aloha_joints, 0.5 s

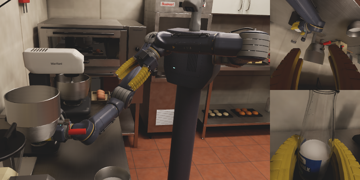R joints 53 -2 -19 38 -43 -97 -62, 840 -353 86, 39 -92 -7, -92 -39 0, 65. L joints 106 23 -95 120 -149 81 -100, 604 -53 302, 67 -37 -64, 22 93 -31, 65. Camera 1408 526 620, -79 -52 -33, -56 83 4
[1.847, 0.393, -1.663, 2.086, -2.603, 1.409, -1.742, 0.59, 0.927, -0.042, -0.337, 0.668, -0.745, -1.691, -1.075, 0.59]

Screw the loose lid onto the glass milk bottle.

[1.847, 0.394, -1.663, 2.086, -2.603, 1.409, -1.742, 0.59, 0.927, -0.042, -0.335, 0.669, -0.742, -1.689, -1.076, 0.83]
